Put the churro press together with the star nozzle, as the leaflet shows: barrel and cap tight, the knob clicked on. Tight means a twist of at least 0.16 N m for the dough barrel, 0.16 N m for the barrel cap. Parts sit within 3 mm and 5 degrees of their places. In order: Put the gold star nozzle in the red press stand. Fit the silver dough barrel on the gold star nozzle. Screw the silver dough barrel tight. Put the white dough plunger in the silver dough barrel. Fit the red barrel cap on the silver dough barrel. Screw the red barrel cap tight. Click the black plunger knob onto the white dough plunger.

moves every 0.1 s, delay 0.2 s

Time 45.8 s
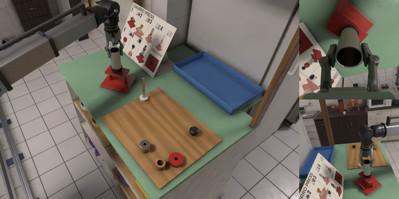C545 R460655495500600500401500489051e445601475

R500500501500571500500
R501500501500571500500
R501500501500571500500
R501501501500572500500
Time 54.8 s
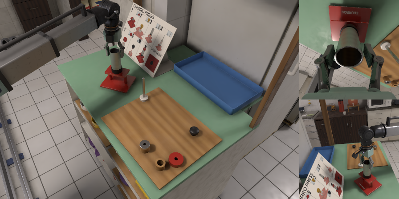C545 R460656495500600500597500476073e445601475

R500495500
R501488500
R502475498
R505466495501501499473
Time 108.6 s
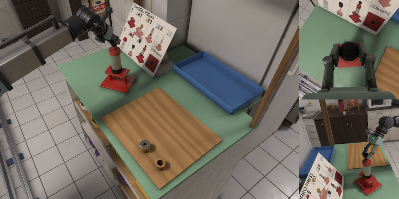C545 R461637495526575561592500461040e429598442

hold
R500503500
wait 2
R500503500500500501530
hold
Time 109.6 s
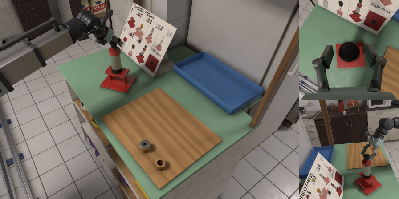C545 R460639495526575561592500461070e429599442

R500498499500500500510
R499495497
R497488493
R494480488
R492471482
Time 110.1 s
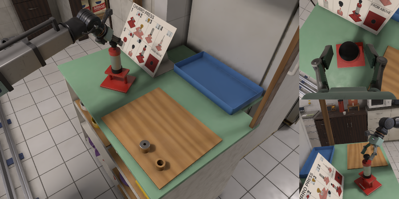C545 R460637494526575561592500461070e429598441

R490463477
R490461476
R490464477
R493472482
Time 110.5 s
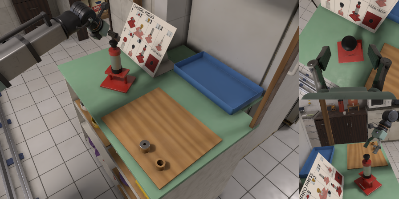C545 R457625487526575561592500461080e426588434

R495481488
R497489493
hold
hold
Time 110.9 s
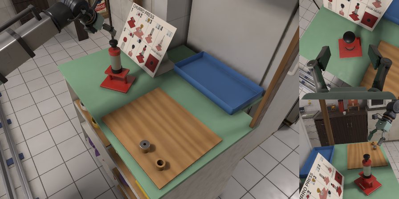C545 R455617482526575561592500461080e424581429

hold
hold
hold
hold
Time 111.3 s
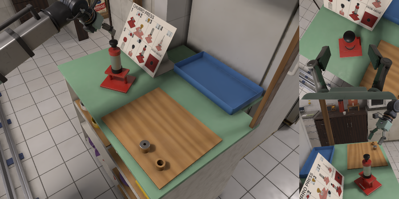C545 R455617481526575561592500461080e424581429

hold
hold
hold
hold
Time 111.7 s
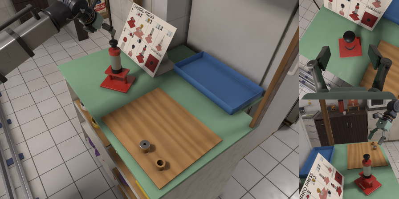C545 R455617481526575561592500461080e424581429

done
